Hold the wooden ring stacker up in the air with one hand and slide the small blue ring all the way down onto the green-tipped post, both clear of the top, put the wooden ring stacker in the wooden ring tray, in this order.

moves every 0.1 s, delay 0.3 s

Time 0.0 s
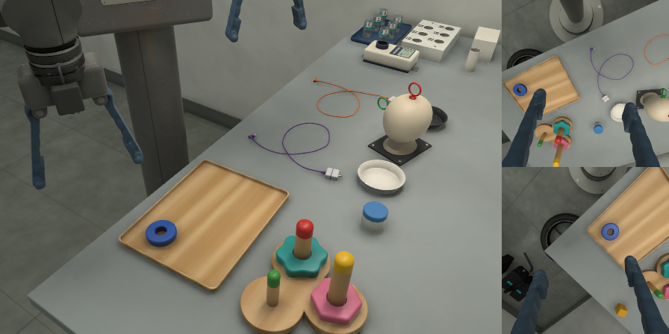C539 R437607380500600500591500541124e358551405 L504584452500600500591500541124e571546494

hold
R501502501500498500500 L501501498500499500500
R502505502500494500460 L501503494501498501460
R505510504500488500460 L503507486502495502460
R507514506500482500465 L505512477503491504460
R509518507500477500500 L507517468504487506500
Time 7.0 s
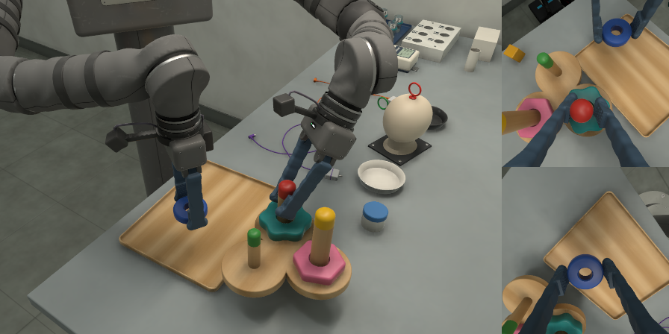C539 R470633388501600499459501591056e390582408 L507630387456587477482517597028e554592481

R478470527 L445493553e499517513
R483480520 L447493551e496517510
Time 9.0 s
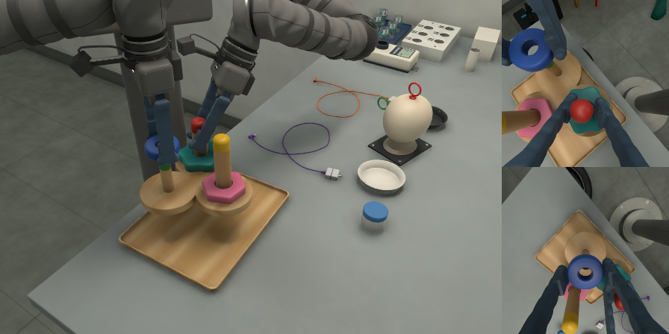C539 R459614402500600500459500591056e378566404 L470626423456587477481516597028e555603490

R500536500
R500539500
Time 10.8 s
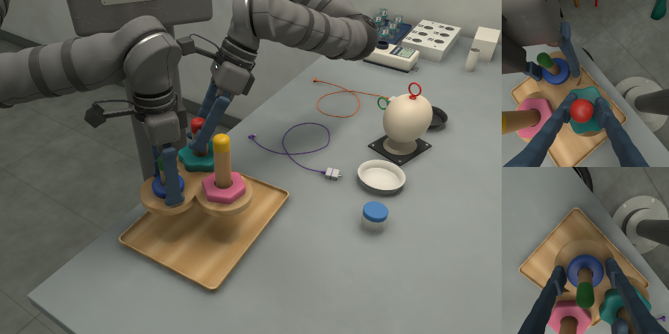C539 R459635402500600500459500591069e377584408 L470626423456587477481516597028e555603490

R500469500
R498454499
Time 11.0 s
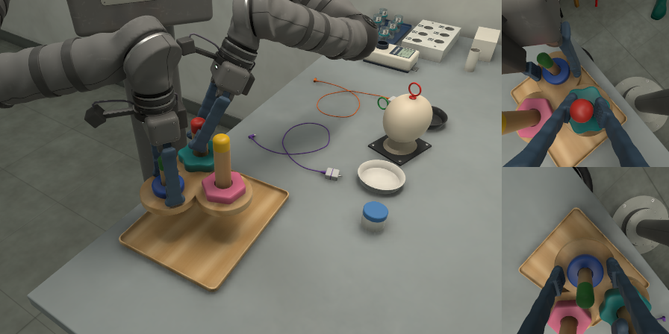C539 R459635402500600500459500591069e377584408 L470626423456587477481516597028e555603490

R490442498e493455490
R479439496e483453492
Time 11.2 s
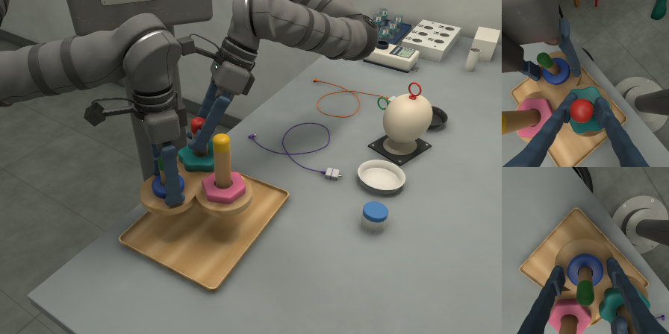C539 R459633402500600500459500591069e377583407 L470626423456587477481516597028e555603490

R465448493e469461495
R455460491e459470499
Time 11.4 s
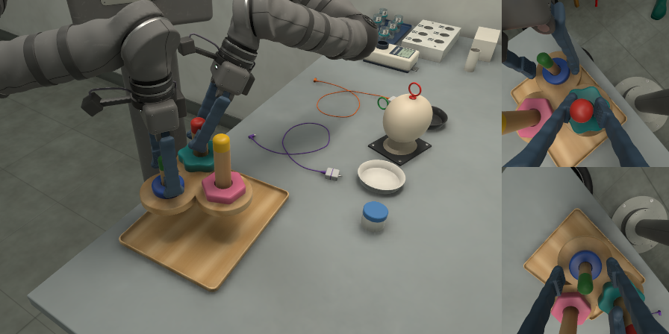C539 R459628402500600500459500591069e377578406 L470626423456587477481516597028e555603490

R457474491e461481501
R466484493
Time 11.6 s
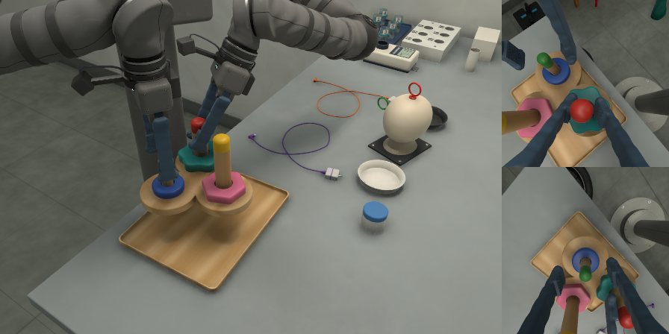C539 R457618401500600500459500591069e375571405 L470626423456587477481516597028e555603490

R479491496
hold
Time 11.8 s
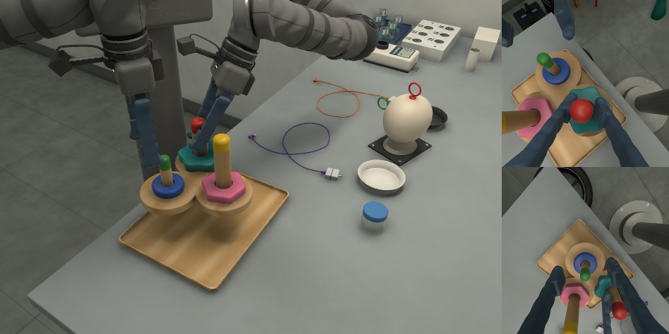C539 R451611400501600500459501591069e370565404 L470626423456587477481516597028e555603490

hold
hold
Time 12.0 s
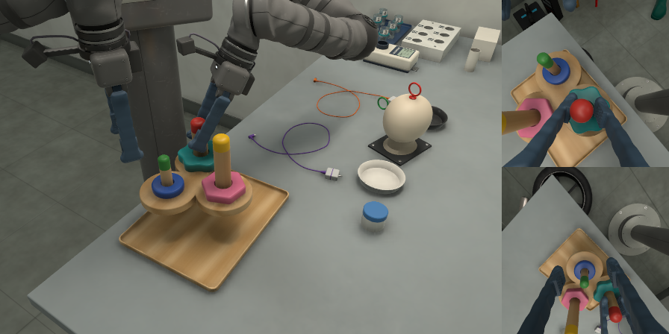C539 R445608399501600500459501591069e364563404 L470626423456587477481516597028e555603490

hold
L500502500
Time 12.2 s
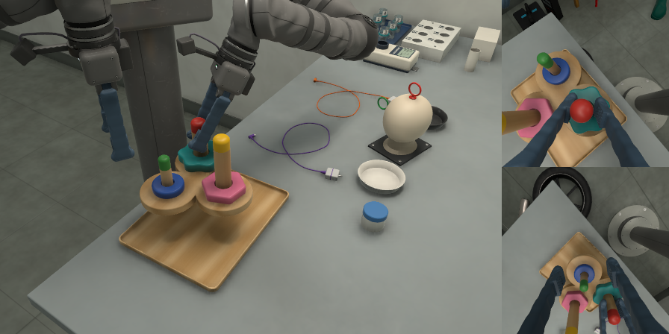C539 R442607398501600500459500591069e361563405 L470626423456587477481516597028e555603490

L501507500
L501517500
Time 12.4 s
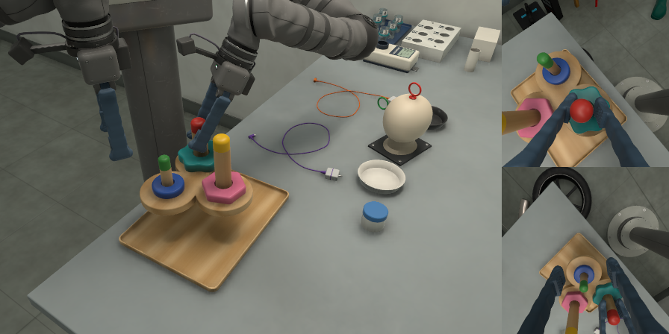C539 R442607398500600500459500591069e361562405 L470626423456587477481516597028e555603490

L501526500
L501534499
